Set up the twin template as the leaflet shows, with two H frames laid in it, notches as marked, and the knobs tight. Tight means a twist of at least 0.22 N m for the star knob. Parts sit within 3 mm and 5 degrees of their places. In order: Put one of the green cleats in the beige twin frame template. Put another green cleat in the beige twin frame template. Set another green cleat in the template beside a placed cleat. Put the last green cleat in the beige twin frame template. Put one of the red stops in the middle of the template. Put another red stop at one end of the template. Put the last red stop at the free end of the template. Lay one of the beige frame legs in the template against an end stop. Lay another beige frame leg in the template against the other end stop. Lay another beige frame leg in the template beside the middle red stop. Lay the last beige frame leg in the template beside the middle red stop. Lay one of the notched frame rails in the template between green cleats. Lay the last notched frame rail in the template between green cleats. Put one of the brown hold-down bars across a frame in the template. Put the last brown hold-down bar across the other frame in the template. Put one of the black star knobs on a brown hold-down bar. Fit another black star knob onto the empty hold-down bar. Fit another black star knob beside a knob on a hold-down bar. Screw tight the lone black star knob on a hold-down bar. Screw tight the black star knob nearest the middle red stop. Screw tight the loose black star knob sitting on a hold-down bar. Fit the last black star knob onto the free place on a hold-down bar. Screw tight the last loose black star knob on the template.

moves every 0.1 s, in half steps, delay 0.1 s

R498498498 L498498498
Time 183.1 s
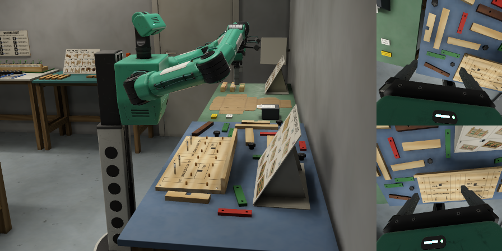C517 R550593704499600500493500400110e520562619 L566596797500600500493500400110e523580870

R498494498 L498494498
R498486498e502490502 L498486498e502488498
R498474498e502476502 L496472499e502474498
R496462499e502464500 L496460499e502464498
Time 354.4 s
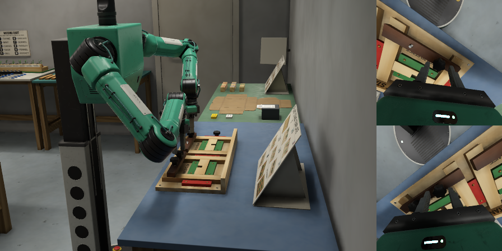C517 R484656657500600499555501583047e471616566 L497655725500600500477500597052e493567811

R496480486500438500500 L522484529502436500500
R496480482500422500500 L527490535502420500500e469488527
R497484480500414500500 L530496538500412500500e469484525
R495488480500412500500 L532498540500410500500
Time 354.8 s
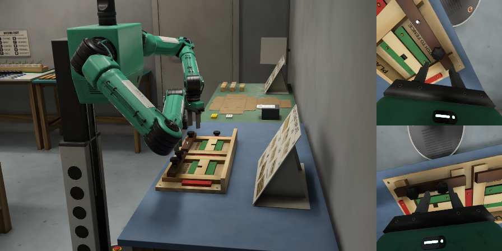C517 R483652654500600499511501599047e476609563 L502653732500600500434500575052e488564816

R496494482500412502500 L532498540500410500500
R496496482500410502500e521448479 L532498540500410500500
R495498480500410500500 L530498540500410500500
R495498480500412500500 L530498540502412500500
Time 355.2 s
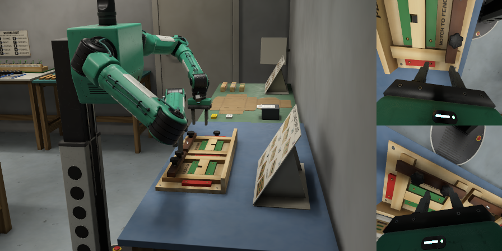C517 R483651650500600499448501586047e481598558 L509653741499600500402500519052e480562821

R496498482500412500500 L530498540502410500500
R496498482500412500500 L532498540500412500500
R495500480500412500500 L532500538500412500500
R495500480500410502500 L532502540500410498500
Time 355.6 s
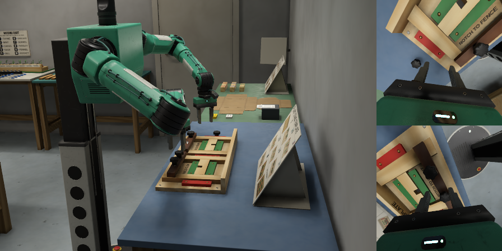C517 R482651647500600499407501537047e484589555 L516653750500600500411500455052e475561824

R496498482500412502500 L530514538500410500500e494498503
R496498482500412500500e513454490 L530526540500410500500e502500500
R495498480500412500500e511452490 L532538540500412500500
R495498480500412500500 L532542540502412500500
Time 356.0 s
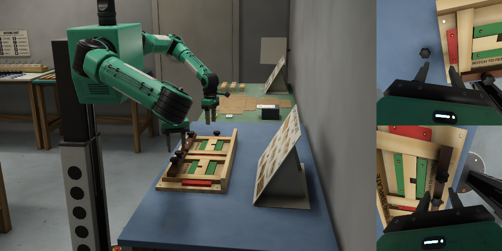C517 R482651643500600500404500473047e486581552 L523657758500600500457500410052e473561825

R495498480500410500500 L529542536502416500500
R496498482500410500500 L525534531500426498500
R496498482500410500500 L515522522500450498500
R494500483500412500500 L508510511500474500500
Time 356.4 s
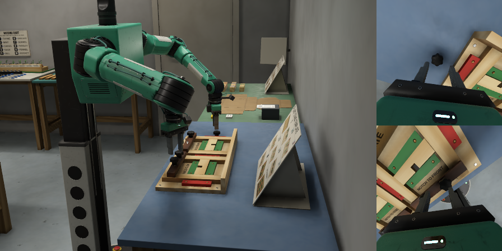C517 R481651639500600500440500420047e487572550 L529666766500600500513500401052e474563824

R493502481500412500500e508458499 L502502502500490500500
R495502480500414498500e511454505
R496502482500418498500e508460503
R496504486498430500500
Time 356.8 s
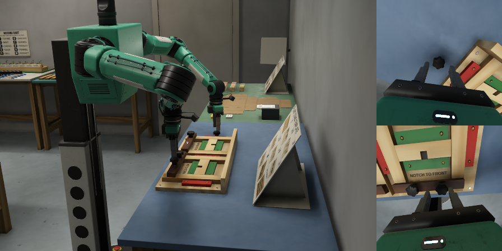C517 R481652636501600500499500400047e489563550 L530667767500600500520500402052e474564824

R497504490498452500500
R497504492500474500500
R497502496
R498502498500498500500
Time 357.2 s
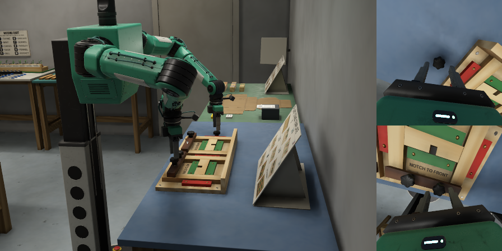C517 R480653634500600500530500405047e490559550 L530667767500600500520500402052e474564824

hold
R498500498
hold
hold
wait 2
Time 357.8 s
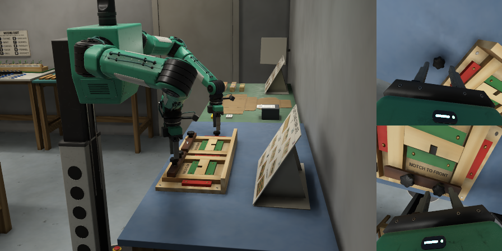C517 R480653634500600500530500405047e490559550 L530667767500600500520500402052e474564824

L496496501
hold
hold
hold
R496502501 L498510498
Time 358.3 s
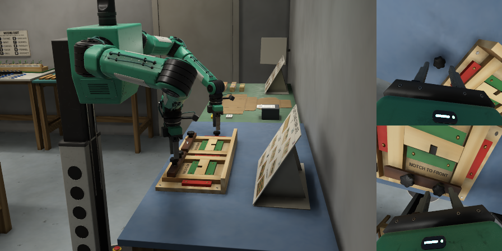C517 R480653634500600500530500405047e490559550 L530666767500600500520500402052e474564824

R496510501500502500500 L499524496500502500500
R496524501 L500536498
R496534499 L498540498
R496526499 L498526498
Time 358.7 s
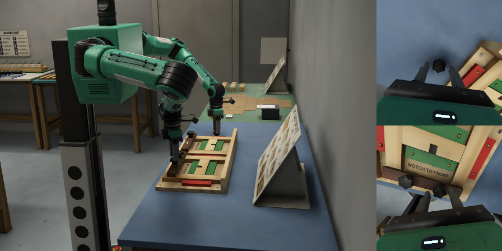C517 R480656634500600500529500404047e490561551 L530672767500600500519500402052e475566823

hold
R498500498
R498498498500500500475 L496496499500500500470
hold
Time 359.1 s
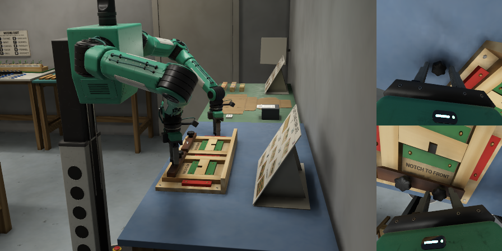C517 R480659634500600500529500404047e490564551 L530675767500600500519500402052e476567822

hold
hold
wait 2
L498486498
L495470493
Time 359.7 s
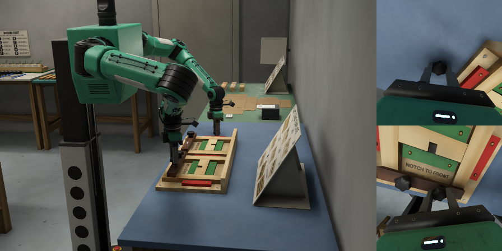C517 R480659634500600500529500404034e490564551 L530675767500600500519500402035e476567822

L484444474500498498500
L469422450500494500500e493478507
L453412422500492500500e506480499
R498500498 L442414401500490500500
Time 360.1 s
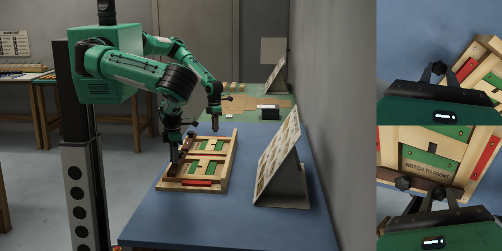C517 R480659634500600500529500404034e490563551 L527664762500600500521500402035e474564824

L434436392502488502500
L432458388500486502500
L434480386500488502500
L434492386500488500500e577542443
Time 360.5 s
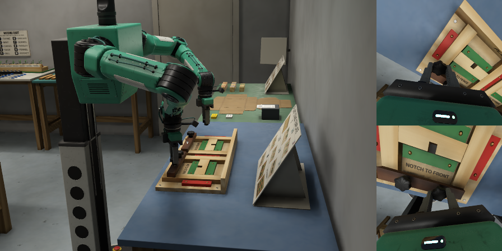C517 R480659634500600500529500404034e490563551 L514650740500600500530500405035e480565821

L434502386500488500500e583548430
L436506390500488500500
L439516397498488500500
L447526411498490500500
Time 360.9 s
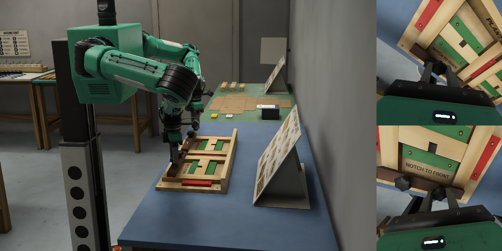C517 R480659634500600500529500404034e490564551 L501650717500600501538501407035e496575806

L463524441498492500500
L479516469500496500500
L490508487
hold
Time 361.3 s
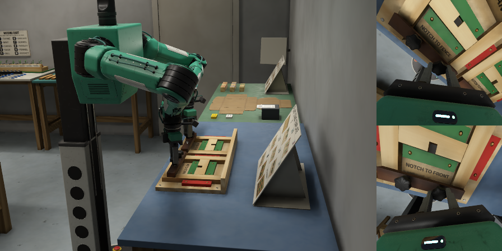C517 R480659634500600500529500404034e490564552 L493655703500600500543500410035e504585794

hold
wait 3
L500500500
hold
hold
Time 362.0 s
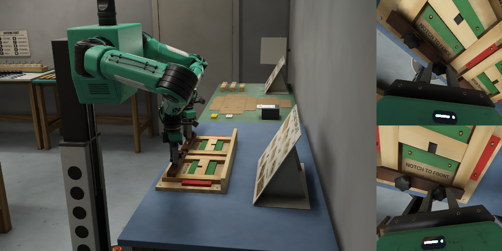C517 R480659634500600500529500404034e490564551 L493656703500600500543500410035e504586793

hold
L496500499
L496504499
L494506499
L496508499
